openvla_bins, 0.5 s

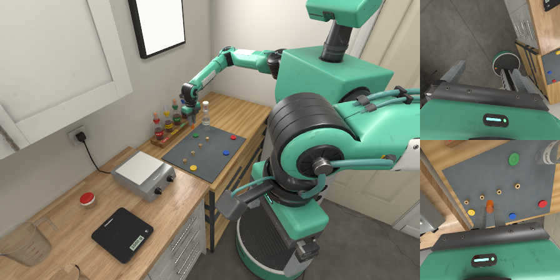R -107 -105 1240, 1 78 63, 64 -49 59, 18. L 104 155 350, 1 77 64, -30 -60 74, 110. Base. Camera 932, -1 -77 -64

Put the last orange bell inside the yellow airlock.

66 62 148 128 128 128 1 128 128 128 128 128 128 255 128 128 128
